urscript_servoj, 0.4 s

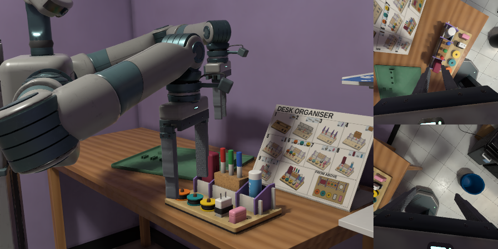R joints 88 93 -67 132 -76 105 -100, 349 -480 972, 0 0 -100, -63 -78 0, 128. L joints 106 21 -91 98 105 -92 44, 576 39 1005, 1 0 -100, -55 -84 0, 35. Torso joints 610. Base. Camera 158 -1353 1269, 21 96 -20, 97 -22 -4
servoj([1.5317, 1.6165, -1.1732, 2.3071, -1.3287, 1.8285, -1.7412]) # right
rq_move(0) # right
servoj([1.8541, 0.3646, -1.5844, 1.7098, 1.8338, -1.6140, 0.7698]) # left
rq_move(184) # left
set_torso([0.610])
set_base([0.000, 0.000, 0.0000])

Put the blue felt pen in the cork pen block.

servoj([1.5316, 1.6168, -1.1733, 2.3061, -1.3294, 1.8289, -1.7424]) # right
servoj([1.8529, 0.4388, -1.5849, 1.7760, 1.8366, -1.6232, 0.7615]) # left
set_base([0.000, 0.000, 0.0004])
